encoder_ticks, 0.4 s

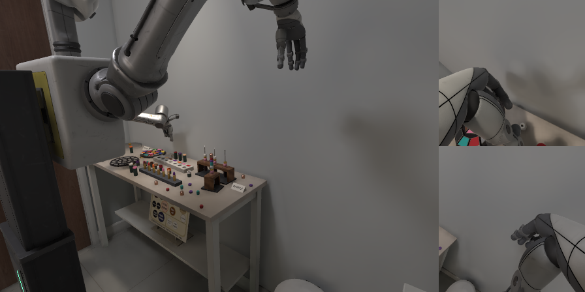R joints 25 126 -6 120 111 -59 33, 500 -454 1338, 0 0 -100, 100 0 0, 104, tips 9 -10 133, 25 112 135, 7 113 135, -11 113 131. L joints 50 59 -64 90 35 -72 107, 740 421 920, 13 -11 -99, -61 -80 1, 16, tips 16 -28 122, 17 -74 124, 7 -47 80, -11 -44 71. Torso joints 783. Base. Camera -230 -766 1298, 75 60 -27, 62 -78 -2
2337,3481,1984,3413,3314,1381,2429,104,9,-10,133,25,112,135,7,113,135,-11,113,131,2617,2721,1319,3071,2452,1226,3268,16,16,-28,122,17,-74,124,7,-47,80,-11,-44,71,783,0,0,2048

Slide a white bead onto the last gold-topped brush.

2338,3481,1984,3413,3315,1380,2428,104,9,-10,133,25,112,135,7,113,135,-11,113,131,2577,2645,1293,2922,2393,1286,3332,15,16,-29,122,17,-73,124,7,-47,80,-11,-44,71,783,0,0,2048
